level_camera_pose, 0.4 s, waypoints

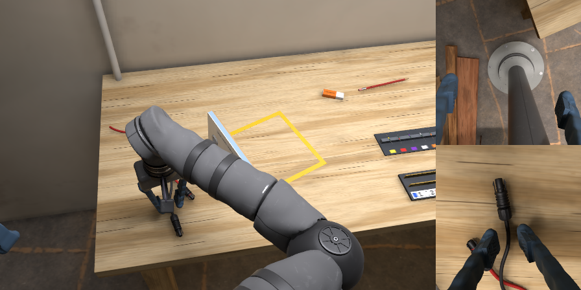R -107 739 388, 0 100 0, -93 0 -37, 24. L -364 500 229, 0 100 0, 91 0 -41, 124. Camera 1638, 0 80 60, 100 0 0
R473685347500600500407500463024 L409625307500600500591500459124

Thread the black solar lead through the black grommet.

R473691347500600500407500463024
